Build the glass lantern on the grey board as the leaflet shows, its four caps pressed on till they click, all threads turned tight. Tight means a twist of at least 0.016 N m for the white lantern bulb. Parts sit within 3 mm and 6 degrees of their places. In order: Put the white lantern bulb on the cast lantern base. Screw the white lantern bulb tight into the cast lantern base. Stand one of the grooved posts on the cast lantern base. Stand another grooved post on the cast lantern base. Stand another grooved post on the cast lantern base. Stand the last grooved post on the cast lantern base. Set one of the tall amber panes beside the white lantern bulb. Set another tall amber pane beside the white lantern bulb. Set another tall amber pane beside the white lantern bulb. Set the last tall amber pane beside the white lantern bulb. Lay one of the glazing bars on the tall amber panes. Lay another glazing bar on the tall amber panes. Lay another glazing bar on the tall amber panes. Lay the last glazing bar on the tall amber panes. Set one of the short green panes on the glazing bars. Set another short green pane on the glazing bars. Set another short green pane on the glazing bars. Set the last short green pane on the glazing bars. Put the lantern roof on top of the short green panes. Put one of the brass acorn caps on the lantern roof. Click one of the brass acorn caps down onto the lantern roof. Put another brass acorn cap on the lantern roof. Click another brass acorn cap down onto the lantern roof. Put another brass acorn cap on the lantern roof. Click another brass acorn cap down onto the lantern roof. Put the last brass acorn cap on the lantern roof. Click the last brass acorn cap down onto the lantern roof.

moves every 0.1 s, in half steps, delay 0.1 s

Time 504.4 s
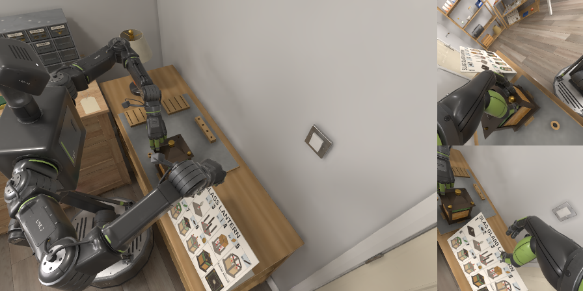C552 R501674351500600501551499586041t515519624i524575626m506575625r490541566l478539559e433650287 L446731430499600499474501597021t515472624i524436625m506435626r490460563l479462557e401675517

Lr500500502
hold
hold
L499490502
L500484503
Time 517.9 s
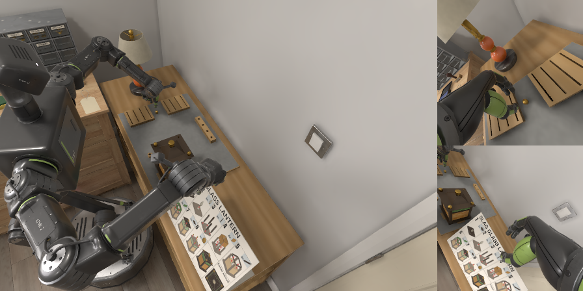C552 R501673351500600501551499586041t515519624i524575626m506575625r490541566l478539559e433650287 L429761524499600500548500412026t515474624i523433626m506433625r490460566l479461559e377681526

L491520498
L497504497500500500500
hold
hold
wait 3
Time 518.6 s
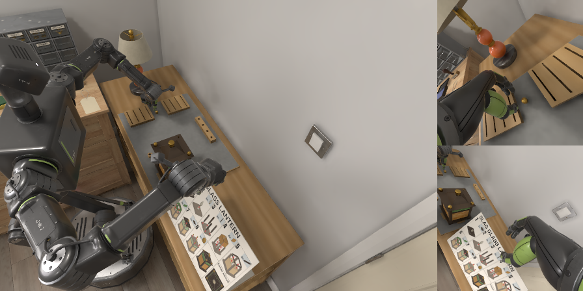C552 R501673351500600501551499586041t515519624i524575626m506575625r490541566l478539559e433650287 L427766523500600500549500413026t515474624i523433626m506433625r490460566l479461559e377683526

hold
hold
L498496499
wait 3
L506508499498500499500
L510516500
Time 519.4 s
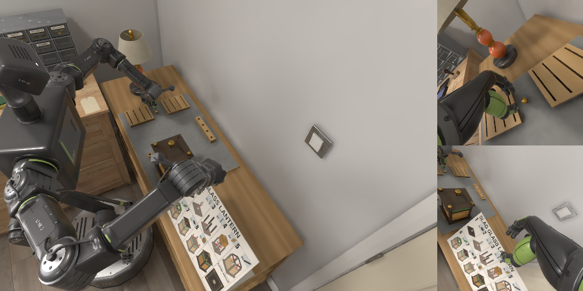C552 R501674351500600501551499586041t515519624i524575626m506575625r490541566l478539559e433650287 L427765523500600500549500413026t515474624i523433626m506433625r490460566l479461559e377683526

L512524502497502497500
L512528502
L507528501498500499500
L503524500
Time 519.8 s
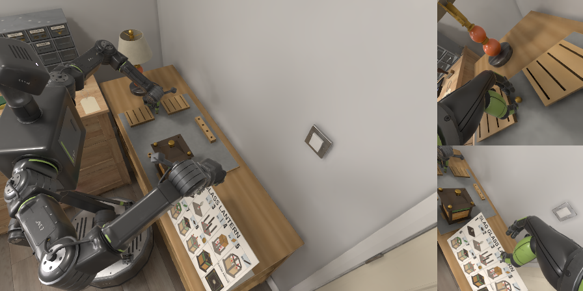C552 R501674351500600501551499586041t515519624i524575626m506575625r490541566l478539559e433650287 L430770524501600498549498413026t515474624i523433626m506433625r490460566l479461559e380685525

L500520500
L497516500
L498508499
hold
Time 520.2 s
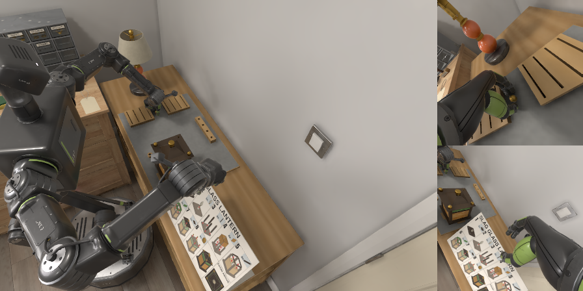C552 R501674351500600501551499586041t515519624i524575626m506575625r490541566l478539559e433650287 L431776524501600498549497413026t515474624i523433626m506433625r490460566l479461559e382687524

L498502499
L498502499
Lt500495500i501506500m500505500
L498498499
Lt500495500i500506500m500505500
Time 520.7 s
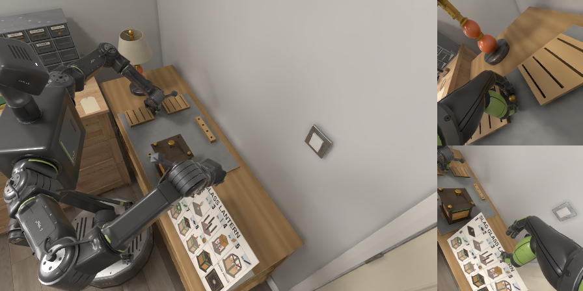C552 R501674351500600501551499586041t515519624i524575626m506575625r490541566l478539559e433650287 L431776524501600498549498413024t515473624i523434626m506434625r490460566l479461559e382687524

L500498497t500496500i500507499m500505500
L498496499t500496500i500507500m500505500e506494499
Lt500496500m500505500
Lt500501500i499500500m500505500
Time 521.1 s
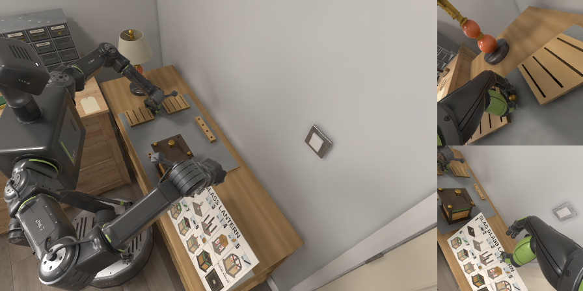C552 R501674351500600501551499586041t515519624i524575626m506575625r490541566l478539559e433650287 L431776524501600498549498413012t515468625i524441626m506441626r490460566l479461559e382686524

Lm500505500
Lt501495499i499506499m500501499
L498498499t501488497i499508498m500501498r500500499l500500499
Lt501487497i499508498m500501498r500500497l501500497
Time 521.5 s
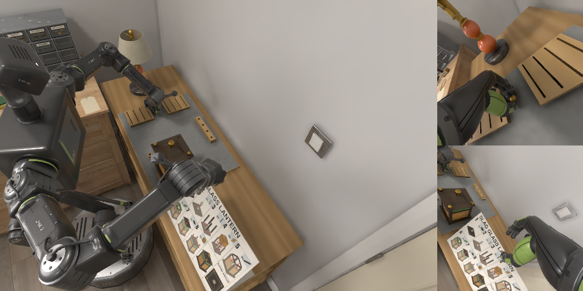C552 R501674351500600501551499586041t515519624i524575626m506575625r490541566l478539559e433650287 L431776524501600498549497413011t515469625i524442626m506445626r490460566l479461559e382686524

Lt501487496i498508497m500503498
Lr500500497
Lr500500497l501500498
Lt503489497i498509497m500504499l500500498
